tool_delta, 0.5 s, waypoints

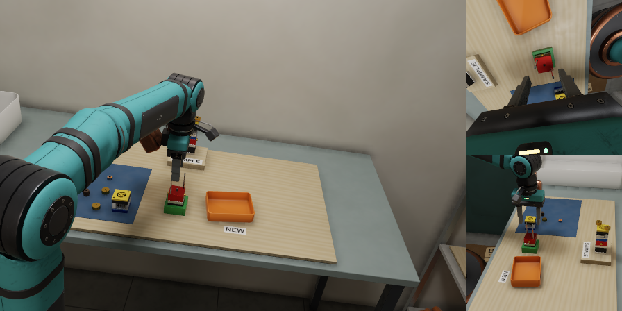R -57 690 992, 0 100 0, -5 0 -100, 56. Camera 1652, 7 53 84, 99 -13 0

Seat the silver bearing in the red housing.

R406460503500499491473
